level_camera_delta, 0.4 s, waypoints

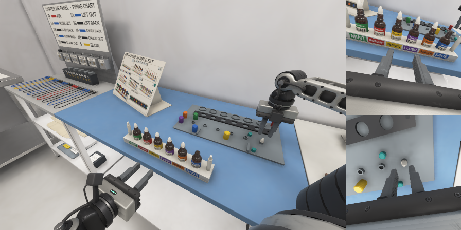R 363 356 419, 0 100 0, 88 0 -47, 24. L -92 379 264, 49 17 86, 87 0 -49, 41. Base. Camera 423, 0 55 84, 100 0 0

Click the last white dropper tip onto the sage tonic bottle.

R503536501500500500500 L500500500 B500500500
